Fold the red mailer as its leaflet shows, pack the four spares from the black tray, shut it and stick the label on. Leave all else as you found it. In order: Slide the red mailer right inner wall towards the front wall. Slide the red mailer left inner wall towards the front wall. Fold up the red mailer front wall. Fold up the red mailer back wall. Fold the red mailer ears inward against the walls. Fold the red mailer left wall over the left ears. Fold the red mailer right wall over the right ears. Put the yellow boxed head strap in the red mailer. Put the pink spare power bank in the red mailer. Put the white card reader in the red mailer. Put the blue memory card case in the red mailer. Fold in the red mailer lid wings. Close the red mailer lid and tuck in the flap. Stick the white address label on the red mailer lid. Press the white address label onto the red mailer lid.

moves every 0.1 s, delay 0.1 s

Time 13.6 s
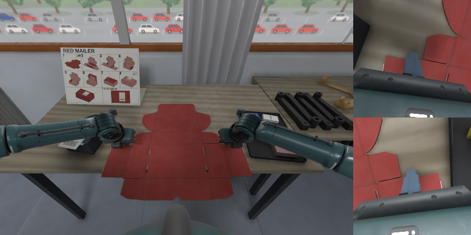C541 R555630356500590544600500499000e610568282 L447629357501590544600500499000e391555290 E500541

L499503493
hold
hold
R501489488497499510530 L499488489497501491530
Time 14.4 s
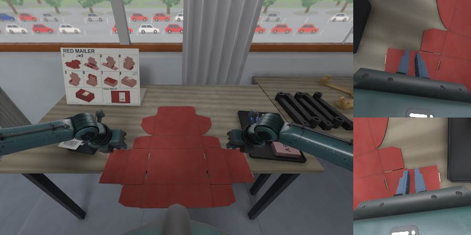C541 R556623343470588537595532502022e624562265 L447622344531588535595468496024e376551272 E500541

R502496462495497531500e520491457 L499496462495503469500e480505453
R503498466495497528500e512499462 L499497465495503471500e487511459
R502499466495497527500e508504465 L499498466495503472500e491511464
R502500465496498528500e505505469 L499498466496502472500e494510469
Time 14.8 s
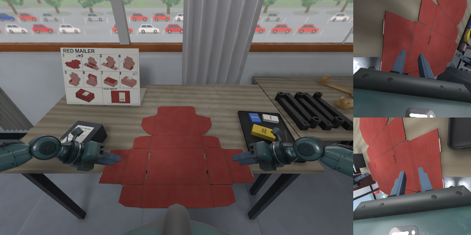C541 R556622326433569528572569502030e630561249 L446621328568569527572430497030e370554255 E500541

R501500467497498526500 L500499468497502473500
R500501475498500520500 L501501475498500479500
R498504482499502515500 L502503482499498484500
R497505485500502512500 L503503485500497488500
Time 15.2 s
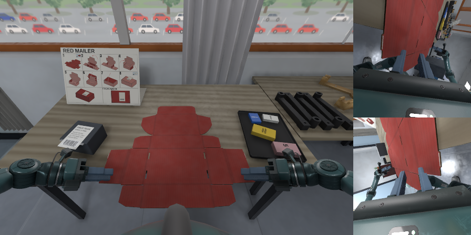C541 R556621314414544525545589499030e631562240 L446621316587543524545411500030e369557247 E500541

R498505485500502512500 L503504486500498488500e502514486
R498505485500503512500 L503504485500498488500e505522479
R498505485500503512500 L502505485500497488500e507525475
R496508483501505513500 L503508483501494487500e511530469
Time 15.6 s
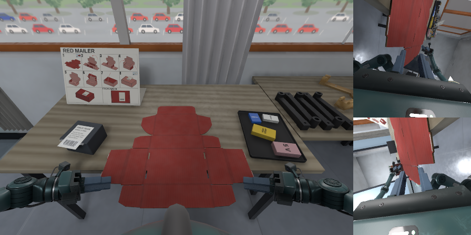C541 R555623309409530529530595498030e630565236 L447622311592530526531405501030e370562242 E500541

R494513481502509514500e484531468 L505513482502491485500e518539460
R493517479503512515500e475540456 L506516480503488484500e525542455
R494518478503513515500e468540455 L506517479503487485500e531539455
R496513485502510511500e475527469 L504513485502490489500e525527468
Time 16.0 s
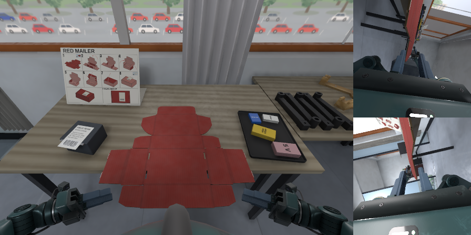C541 R553629300410507542507600499030e620581219 L449628302591507540507400500030e380581222 E500541

R498506494e488512487 L502506494
L501502500500499499500
hold
hold
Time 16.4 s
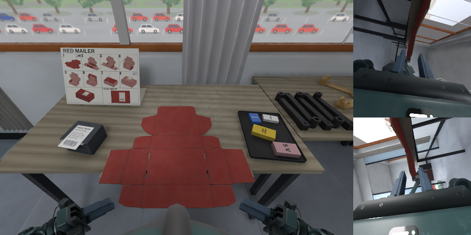C541 R552631298412500548500600500030e617584215 L450630299589500546500400500030e383584218 E500541

R495500502 L507499501499500500500
R488499505499500500500e492509499 L516499502498499500500e508508495
R484499508e488514498 L520500505498499500500e513513494
R483499509499500501500e487515499 L517501507e514515496
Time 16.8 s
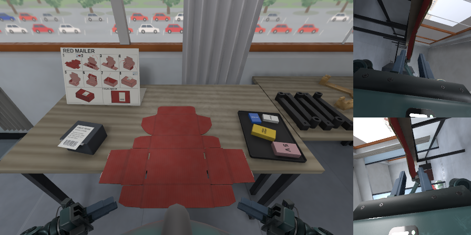C541 R549631299412500548500600500030e614587215 L454630300588501547500400501030e386587217 E500541

R483499509e487514500 L515500508e514514499
R484499508499499500500e487513500 L515500508e514513499
R489499506e491509501 L511500505e510509500
Le504504500
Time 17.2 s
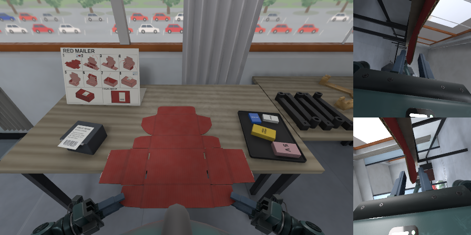C541 R542630303412501547500600499030e609592215 L461630303588501547500400502030e391592216 E500541

R499500500
R500500499500500500470 L500500500500500500470
hold
R500500500
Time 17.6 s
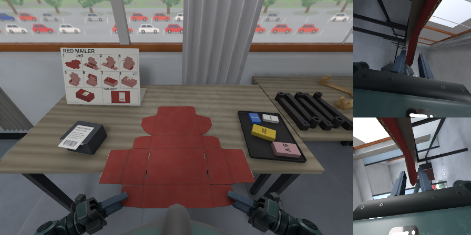C541 R541630303412501547500600499025e609592215 L461630303588501547500400502030e391592216 E500541

hold
hold
hold
hold
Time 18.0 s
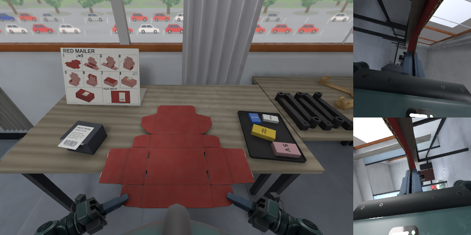C541 R541630303412500547499600499003e609592215 L461630303588501547500400502003e391592216 E500541

hold
R500498501486500499500e509491499 L500495501486500500500e492492500
R500493502472500499500e518482502 L500491502473501500500e482483502
R501490503466500499500e525476509 L500489503466501500500e475477510
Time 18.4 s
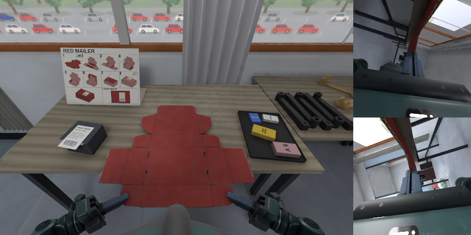C541 R541628304412508546499598481002e612589215 L461628304588510546500402520002e388589217 E500541

R501491505466500500500 L500489504466501499500
R500491507466500500500 L501489505466501499500
R499491508466500500500 L501491506466501499500
R499491508467501498500 L501492507466499501500
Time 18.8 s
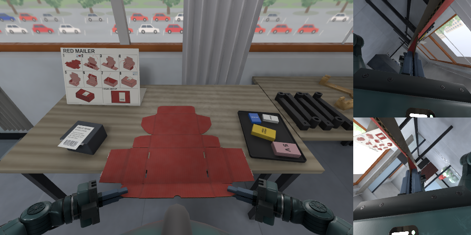C541 R541624306412529537499578437002e624576227 L461624306588530538500422562002e375575229 E500541

R498492509467503496500 L501493507466498503500
R498493510468505494500 L501495508467496506500
R498494510469506492500 L501497508468495509500
R497496510469505491500 L501498509468496510500
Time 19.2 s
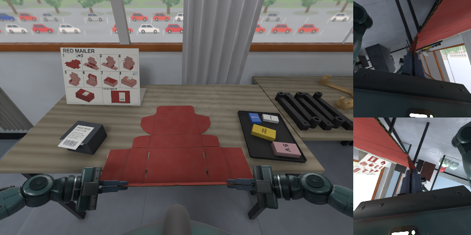C541 R542621310416550522501542409003e630564243 L461621310584550523501458591002e370563245 E500541

R497498511468504490500 L501500510467497511500
R497500511468502489500 L502502510467498511500
R497501511468501489500 L502502510467499511500
R497502511468499489500 L503503510467501511500
